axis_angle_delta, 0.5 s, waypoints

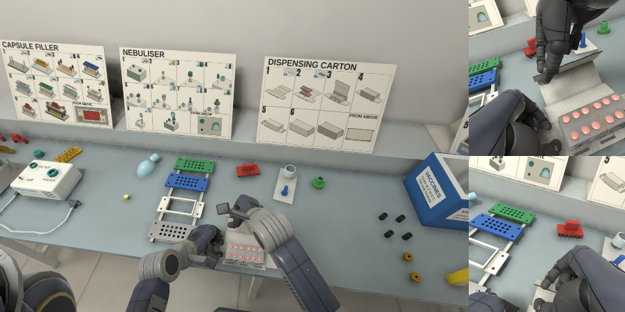R 397 54 887, -5 43 -90, 100 -4 -7, 7, tips 15 29 124, 16 58 124, 6 43 75, -10 40 66, -21 39 60. L 331 83 816, 1 -41 -91, -100 3 -2, 7, tips 19 -31 124, 15 -64 125, 6 -44 74, -10 -40 66, -21 -39 60. Base. Camera 106 10 1512, 65 8 -76, 13 -99 0

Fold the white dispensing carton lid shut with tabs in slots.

right position: 0.0 0.0 -2.5; rotation: -0.20 0.95 0.25 1.5; gripper: 0.9; thumb: 0.0 0.0 0.0; index: -0.1 0.5 0.1; middle: 0.0 0.1 0.0; ring: 0.0 -0.1 0.0; little: 0.0 0.0 0.0
left position: -0.3 -0.3 -1.0; rotation: -0.02 0.94 -0.34 1.2; gripper: 1.3; thumb: -0.7 0.3 0.0; index: -0.1 -0.5 0.1; middle: 0.0 0.0 0.0; ring: 0.0 0.0 -0.1; little: 0.0 0.0 0.0
base: 0.0 0.0 0.0
